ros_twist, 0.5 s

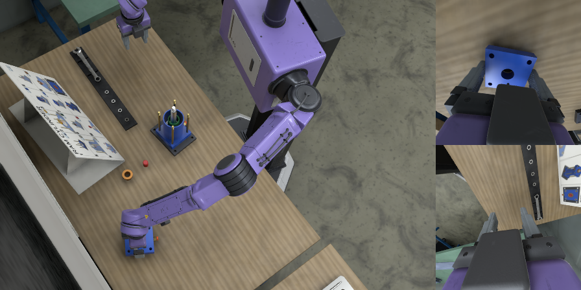R 401 -220 262, 0 0 -100, 100 6 0, 52. L 605 340 27, 0 0 -100, -28 -96 0, 94. Base. Camera 667 755 1688, -24 -34 -91, -91 40 9

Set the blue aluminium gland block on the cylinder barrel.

right_twist: {linear: {x: 0.000, y: 0.000, z: 0.000}, angular: {x: 0.00, y: 0.00, z: 0.00}}
right_gripper: {position: 0.052}
left_twist: {linear: {x: 0.001, y: 0.000, z: -0.001}, angular: {x: 0.00, y: 0.00, z: 0.02}}
left_gripper: {position: 0.054}
cmd_vel: {linear: {x: 0.000, y: 0.000}, angular: {z: 0.000}}
